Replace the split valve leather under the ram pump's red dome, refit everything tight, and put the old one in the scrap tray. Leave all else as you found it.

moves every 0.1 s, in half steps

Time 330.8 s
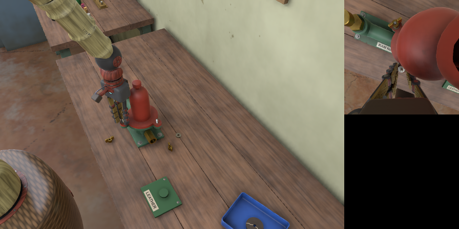C546 R445697437500600500580500439027e413539390

hold
hold
hold
R501484496
R499470496
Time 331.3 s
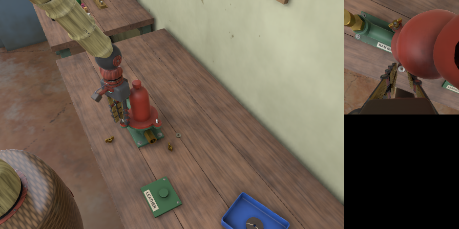C546 R445695437500600500580500440030e412538390

R489450494500502500500
R471444488500506500494
R444458482500516500500
R421490474500524500500
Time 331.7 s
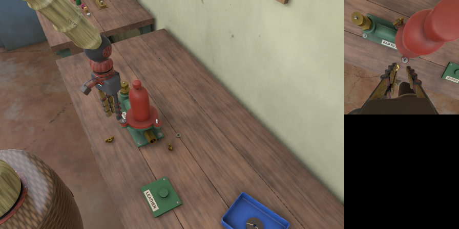C546 R437687434500600500575500434029e406532384

R432538478500530500500
R460574486500530502500
R483590492500526502500
R493578495500520502500
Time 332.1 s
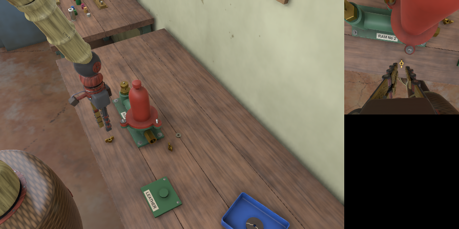C546 R429702432500600500561500421024e405537390

R495554495502514500500
R495534493
R497514495
R499502496
